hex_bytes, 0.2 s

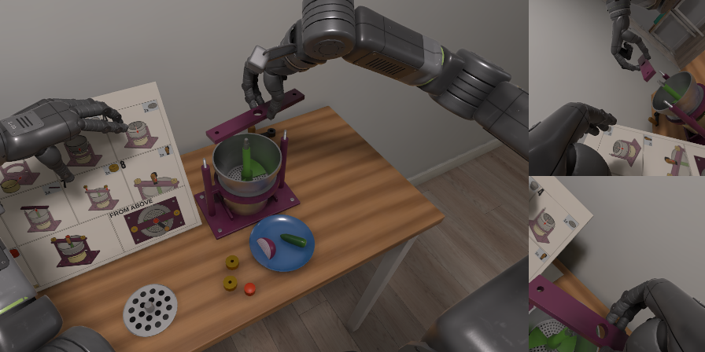R 8 403 533, -2 100 2, -63 -3 78, 25, tips 16 25 124, 24 64 126, 7 64 125, -10 43 55, -22 42 51. L -266 407 413, 18 87 46, -68 45 -58, 96, tips 15 12 123, 21 -106 124, 4 -106 125, -13 -107 122, -28 -104 102. Base. Camera 666, 2 75 67, 100 -2 0

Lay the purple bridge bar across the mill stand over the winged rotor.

89681C8D07EE7FB925E5E800800800800800800800800800800800800800800800800800800800800800000800800800800800800800800800800800800800800800800800800
